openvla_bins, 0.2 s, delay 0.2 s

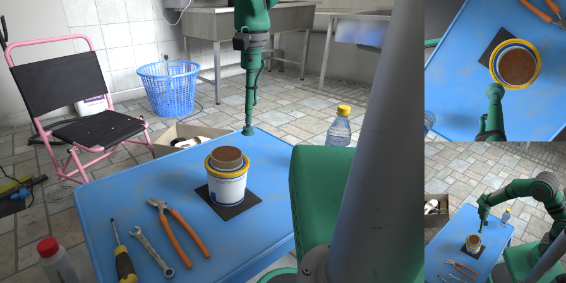R 89 -21 653, 3 87 49, -98 -6 17, 40. Camera 889, -4 -87 -49

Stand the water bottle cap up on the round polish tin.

161 111 129 127 128 128 255
